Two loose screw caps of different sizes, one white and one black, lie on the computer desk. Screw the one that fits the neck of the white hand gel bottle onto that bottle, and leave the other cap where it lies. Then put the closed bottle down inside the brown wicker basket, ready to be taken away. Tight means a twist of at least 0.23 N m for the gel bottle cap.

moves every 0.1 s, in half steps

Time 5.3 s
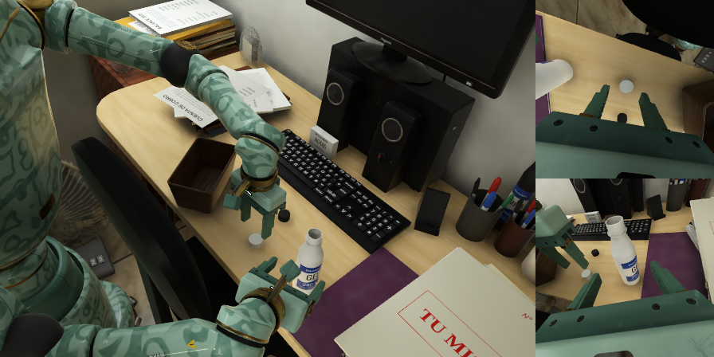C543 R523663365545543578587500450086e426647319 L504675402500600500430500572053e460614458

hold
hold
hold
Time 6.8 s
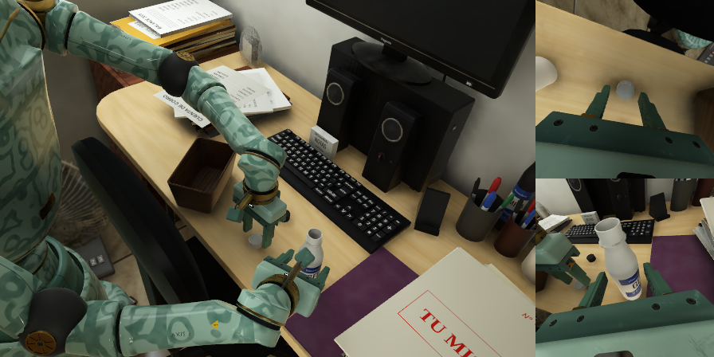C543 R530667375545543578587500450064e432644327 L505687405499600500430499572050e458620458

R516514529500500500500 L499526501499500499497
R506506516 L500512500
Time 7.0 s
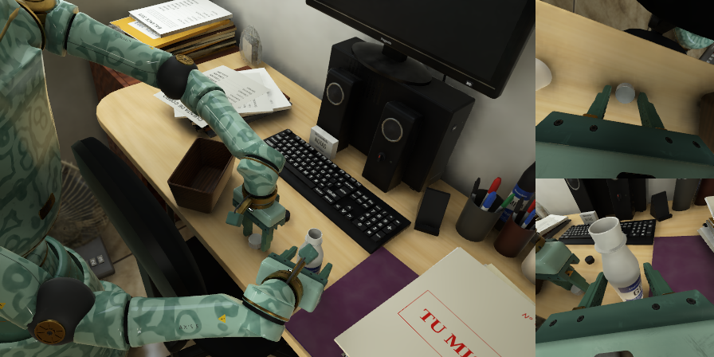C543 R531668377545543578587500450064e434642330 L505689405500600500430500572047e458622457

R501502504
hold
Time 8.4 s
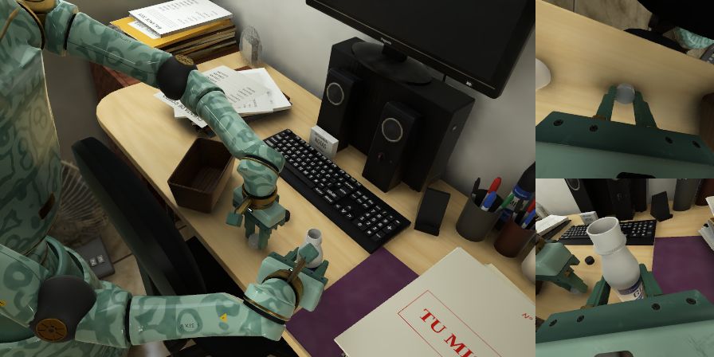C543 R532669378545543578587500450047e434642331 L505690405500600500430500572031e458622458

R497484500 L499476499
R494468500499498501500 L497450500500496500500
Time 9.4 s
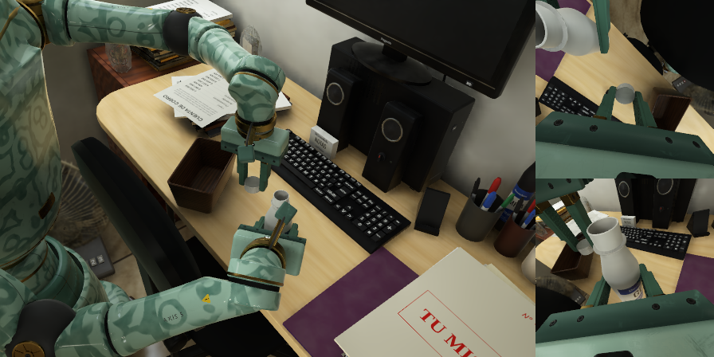C543 R512647381519544588598500479047e432640320 L502642402500600500406500533031e462598462

R442454507503472500500 L488398475500466500500
R442454507501472501500 L488398473500466500500e494444464
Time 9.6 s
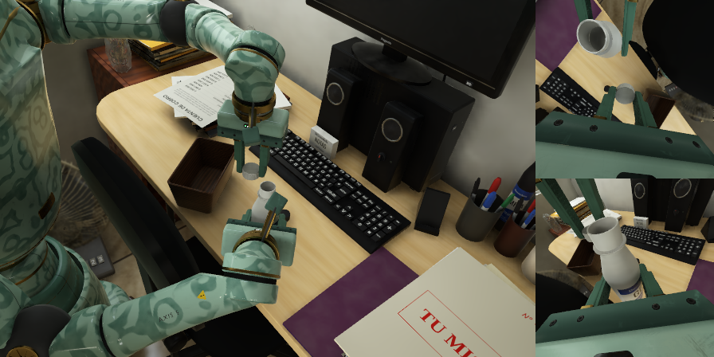C543 R506642381510544589599500489047e432639317 L501631399501600500402501520031e462591459

R442452507500474500500 L488398473499466501500
R443454509501474499500 L487402471501466501500e484426455
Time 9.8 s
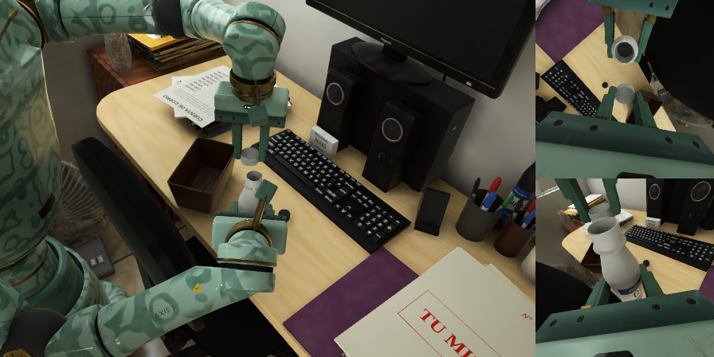C543 R499638382501544590600500498047e432637315 L500620396500600500400500507031e461585455

R454462506501478499500 L483412464501466501500
R466472504503484500500 L481426455500466500500
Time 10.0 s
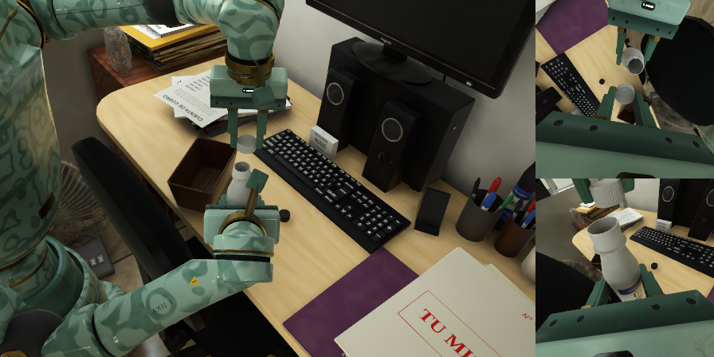C543 R495634383495544590600500506047e432636314 L498610391500600500400500494031e459577449

R482484501 L477456448500472500500
R493494501500498500500 L473488446500478500500
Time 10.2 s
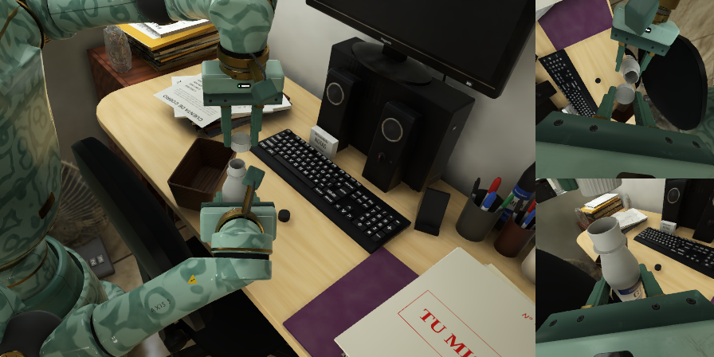C543 R493633383493543590600500508047e432636313 L496606387499600500401500485031e456573442

L480508464499488499500
L491514484499496499500
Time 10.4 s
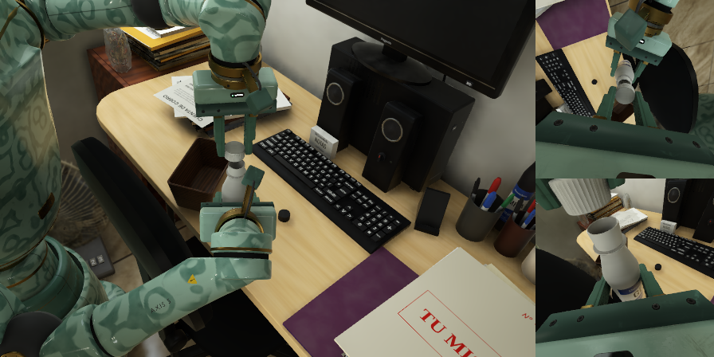C543 R493633383493544590600500508047e432635313 L494608382500600500402500480031e456574439

L497510497
hold
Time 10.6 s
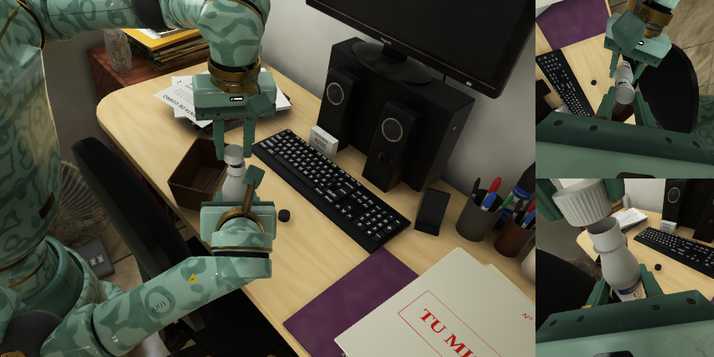C543 R493633383493544590600500508047e432636313 L494609382500600500402500480031e456575439

hold
hold
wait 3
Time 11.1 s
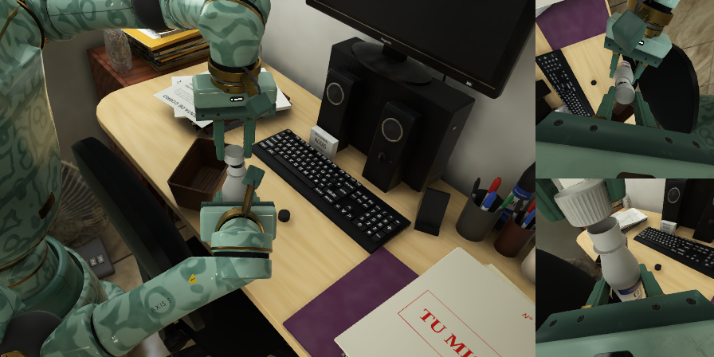C543 R493633383493544590600500508047e432635313 L494609382500600500402500480031e456575439

L497498503
hold
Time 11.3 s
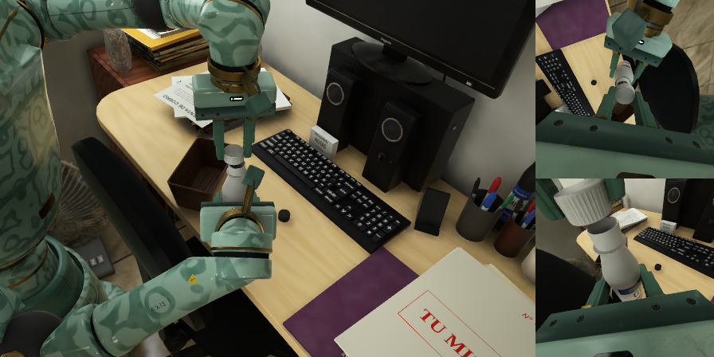C543 R493633383493544590600500508047e432635313 L494609382500600500402500480031e456575439

hold
hold
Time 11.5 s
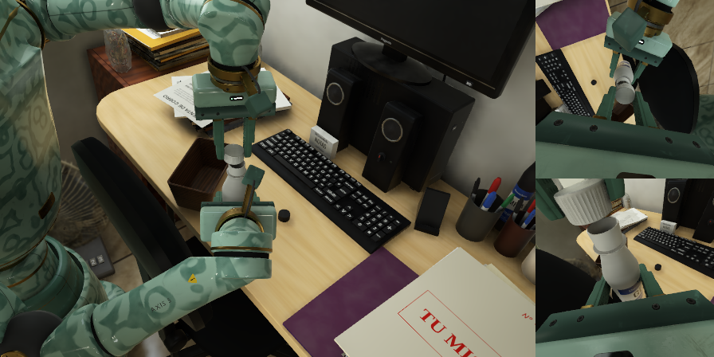C543 R493633383493544590600500508047e432635313 L494609382500600500402500480031e456575439

L502502496
L506506495
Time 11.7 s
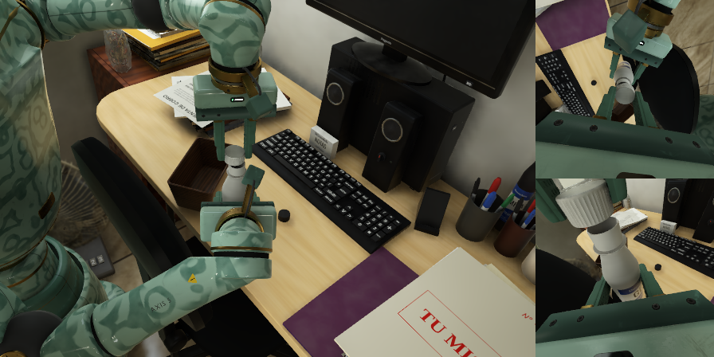C543 R493633383493544590600500508047e432635313 L494609381500600500402500480031e456575439

L506508497
L501506499
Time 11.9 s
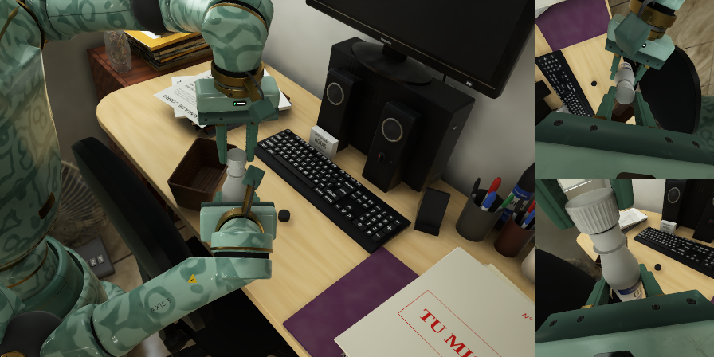C543 R493633383493544590600500508047e432635313 L495610381500600500402500480031e456575438

L500504500
L499504501
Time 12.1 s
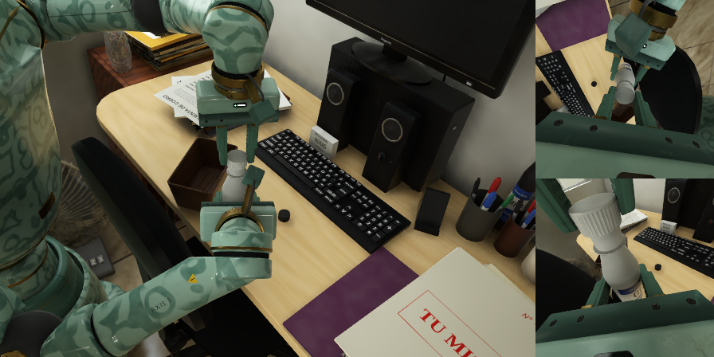C543 R493633383493544590600500508047e432635313 L495611381500600500402500480031e456576438

L499506501
L499508501
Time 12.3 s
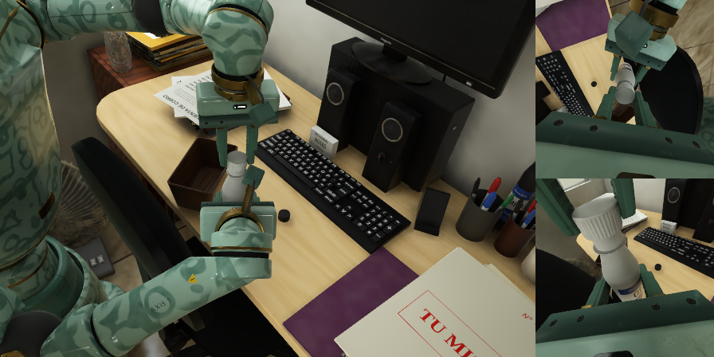C543 R493633383493544590600500508047e432635313 L495611381500600500402500480031e456576438

hold
hold
hold
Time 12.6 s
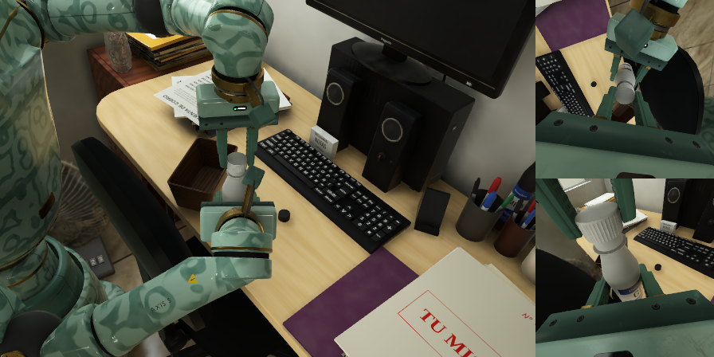C543 R493633383493544590600500508047e432635313 L495612381500600500402500480031e456577438

L497506500
L499510499500508500500
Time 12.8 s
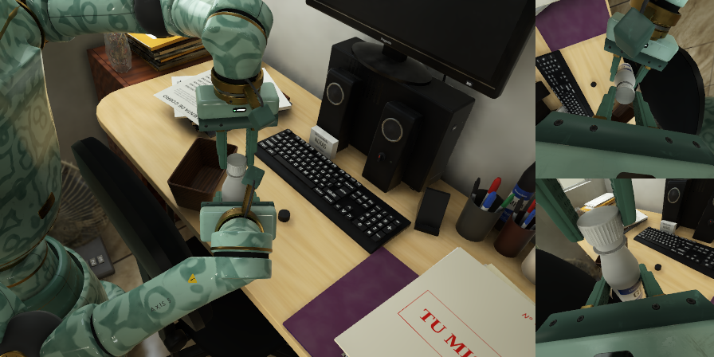C543 R493633383493544590600500508047e432635313 L495613381500600500402500480031e456577439

L500506500500546500500
L497502500501586501500
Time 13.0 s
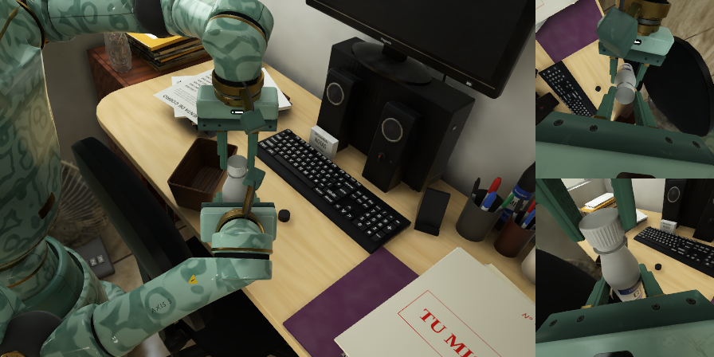C543 R493634383493544590600501508047e432636313 L496613381501600500400501504031e456577439

L496502501501604501500
L496502501501608501500
